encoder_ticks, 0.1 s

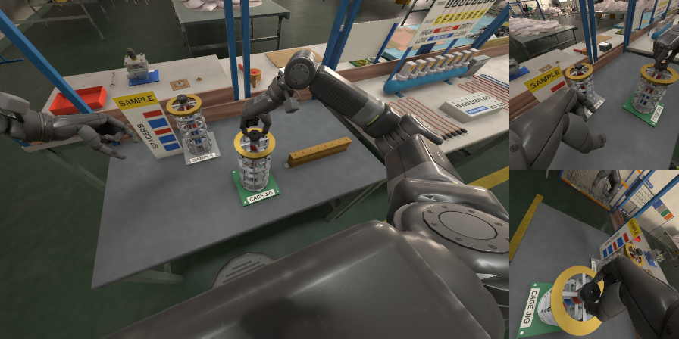R joints 62 52 -50 109 87 -75 -15, 446 -174 302, 0 0 -100, 45 89 0, 19, tips 13 23 124, 15 70 125, 7 45 63, -10 43 56, -22 42 51. L joints 62 53 -46 98 96 -70 15, 483 183 341, -25 -44 -86, -87 50 0, 28, tips 15 -17 124, 15 -77 125, 6 -44 74, -10 -40 66, -22 -39 60. Torso joints 344. Base. Head -21 54. Camera 66 -25 685, 53 -21 -82, -36 -93 1
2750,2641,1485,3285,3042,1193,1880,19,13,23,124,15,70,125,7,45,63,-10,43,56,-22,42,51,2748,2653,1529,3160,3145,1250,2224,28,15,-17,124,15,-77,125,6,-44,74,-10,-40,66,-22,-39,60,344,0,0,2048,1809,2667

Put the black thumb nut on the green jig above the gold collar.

2740,2666,1465,3410,2815,1192,2300,4,19,41,119,18,49,119,7,45,63,-10,43,56,-22,42,51,2748,2653,1529,3161,3144,1250,2225,28,15,-17,124,15,-76,125,6,-44,74,-10,-40,66,-21,-39,60,344,0,0,2048,1809,2667
